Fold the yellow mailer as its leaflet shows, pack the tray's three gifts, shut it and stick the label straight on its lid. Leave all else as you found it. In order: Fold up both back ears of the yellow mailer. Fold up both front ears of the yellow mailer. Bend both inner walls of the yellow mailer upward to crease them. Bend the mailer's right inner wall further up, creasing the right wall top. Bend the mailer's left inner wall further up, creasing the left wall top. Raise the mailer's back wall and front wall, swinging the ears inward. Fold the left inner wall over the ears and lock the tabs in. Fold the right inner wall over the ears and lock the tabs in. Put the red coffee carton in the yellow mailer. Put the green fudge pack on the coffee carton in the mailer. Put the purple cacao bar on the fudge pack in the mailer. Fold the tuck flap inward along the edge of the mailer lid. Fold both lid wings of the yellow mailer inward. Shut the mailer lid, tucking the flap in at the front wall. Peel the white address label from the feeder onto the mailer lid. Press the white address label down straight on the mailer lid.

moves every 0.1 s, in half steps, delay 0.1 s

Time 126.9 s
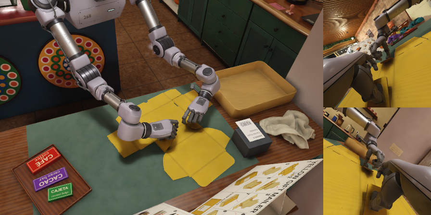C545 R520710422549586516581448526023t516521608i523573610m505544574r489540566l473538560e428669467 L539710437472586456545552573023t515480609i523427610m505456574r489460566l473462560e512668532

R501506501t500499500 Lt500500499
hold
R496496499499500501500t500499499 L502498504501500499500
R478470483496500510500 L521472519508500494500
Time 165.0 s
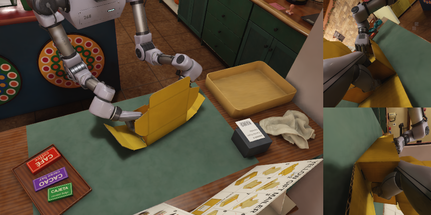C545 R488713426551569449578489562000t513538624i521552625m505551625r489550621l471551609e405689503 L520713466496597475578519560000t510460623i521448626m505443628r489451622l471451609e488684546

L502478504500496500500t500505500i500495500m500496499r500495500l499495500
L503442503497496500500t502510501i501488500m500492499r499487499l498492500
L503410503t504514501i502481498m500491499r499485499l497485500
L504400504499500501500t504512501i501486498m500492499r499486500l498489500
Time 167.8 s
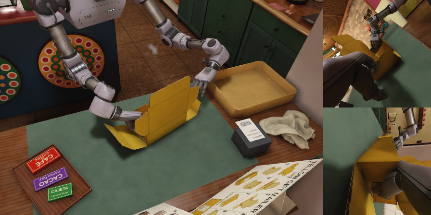C545 R488713426551569449578489562000t513538624i521553625m505551625r489550621l471551609e406689503 L554704482491591460573533559065t515493625i524413626m505412625r486413622l464415610e521676569

L453488468487500518500l500498500
L461476475483500522500
L461474475480500525500m500502500l500499500
L459482474480500525500
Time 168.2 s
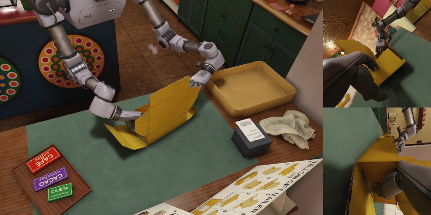C545 R488713426551569449578489562000t513538624i521553625m505551625r489550621l471551609e406689503 L544700474478584450567550554066t515494625i524414626m505410625r486412622l464413610e518678568

L458490472480500525500i500498500m500502500
L456498471481500524500
L458500472488500516500
L459500474495500509500
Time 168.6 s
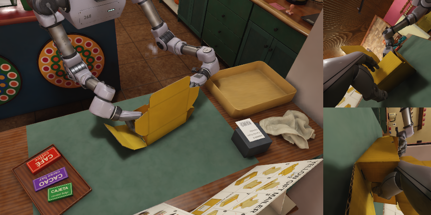C545 R488713426551569449578489562000t513538624i521553625m505551625r489550621l471551609e406689503 L536698468466572440558566547066t515494625i524413626m505412625r486412622l464413610e514680566

L459498474i500499500
L461500475503500497500
L465502476507500490500
L469504480511500485500t500499500i500501500m500501500r500502500l500502500
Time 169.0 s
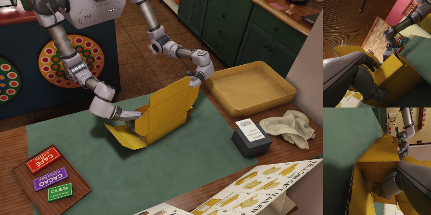C545 R488713426551569449578489562000t513538624i521553625m505551625r489550621l471551609e406689503 L528697461468575442560564548068t515495625i524411625m505412625r486412622l464413610e508682560

L475508486512500484500t501492500i500505500m500502500r500505500l501505500
L480508490512500487500t501490500i500506500m500503500
Lt501494500i500504500m500501500
hold
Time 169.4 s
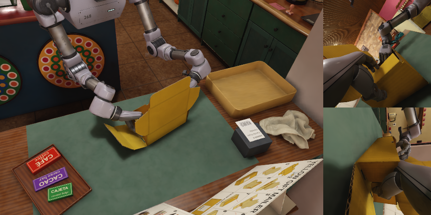C545 R488713426551569449578489562000t513538624i521553625m505551625r489550621l471551609e406689503 L525698459474580447565556552062t514492625i524415625m505415625r486417622l465418610e503683555

hold
L496510502504500496500t501493500i500504500m500503500r500502500l500501500
L496516502508500491500r500503500l500502500
L496518502509502490500r500503500
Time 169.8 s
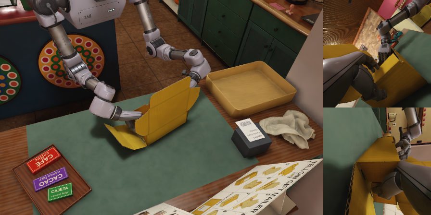C545 R488713426551569449578489562000t513538624i521553625m505551625r489550621l471551609e405689503 L525699459477583449567552554059t514490624i524415625m505417625r486419622l465419610e501683554

L496520504508502491500i500504500
L497524503509502490500t501497500l500501500
L499526504512502490500t501494500i499506500m500503500r500501500
L497528503516502485500i499507500r500503500l501504500
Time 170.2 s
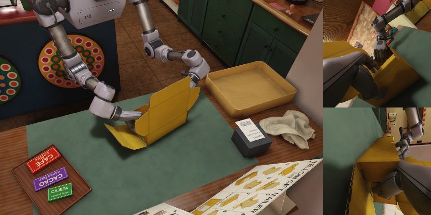C545 R488713426551569449578489562000t513538624i521553625m505551625r489550621l471551609e406689503 L525703459483588455571543556054t514487624i524417625m505418625r486421622l465420610e499683551

L497530503520500478500t501495500m500504500r500504500l501504500
L494532503521500474500t501495500i500505500m500504500r500505500l501505500
L496530504521500474500t500495499i500504499m500504499r500505500l501504500
L499526504519500474500t500495499i500505499m500504499r500504500l501504500
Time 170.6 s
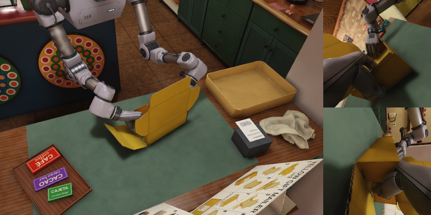C545 R488713426551569449578489562000t513538624i521553625m505551625r489550621l471551609e406689503 L526709459498595468576522560042t515481624i523423625m505423625r487426622l466426610e492682544

L499520504516500474500t500495499i500505500m500503500r500504500l501503500
L502514504509498481500m500503500
L503508506502498489500t500496500i500504500m500503500r500503500l500502500
L506506508500500494500t500495500i500505500m500503500l501503500
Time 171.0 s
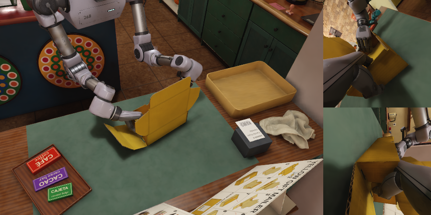C545 R488713426551569449578489562000t513539624i521553625m505551626r489551621l471552609e406689503 L526712459511596474578508562035t515476623i523426625m505426625r487430622l467429610e486682540

L506506508498500496500t501494499i500506499m500504499
L506506508498500496500t501493499i499507499m500505499r500503499l501503500
L506506511496500496500t501493499i499508499m500506500
L506506508t501493499i499509499r500503499
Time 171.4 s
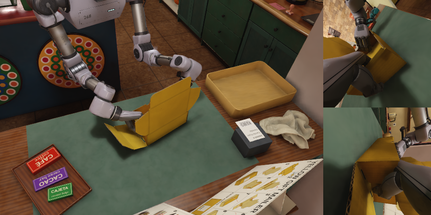C545 R488713426551569449578489562000t513539624i521553625m505551626r489551621l471552609e406689503 L527713460514595472578507562027t515471623i523428625m505428625r487431622l468433610e486683541

L506506508497498497500t501492498i499510498m500506498l500502500
L506504505497498497500t501491498i499510498m500507498r500503499l501503500
L503504506496500496500t501491498i499511498m500507498
L503504506496500496500m500507498
